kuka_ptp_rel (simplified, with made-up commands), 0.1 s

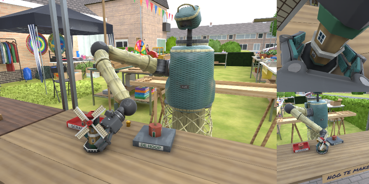R joints 114 36 42 106 -145 -69 120, 898 -293 32, 77 -40 -50, -46 -89 0, 95. Torso joints 461. Camera 1470 169 437, -89 -37 -25, -38 92 -2

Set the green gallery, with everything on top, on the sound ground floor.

PTP_REL {A1 1.16, A2 -0.04, A3 0.23, A4 0.78, A5 1.08, A6 -0.51, A7 -0.50}
GRIP(80.0)
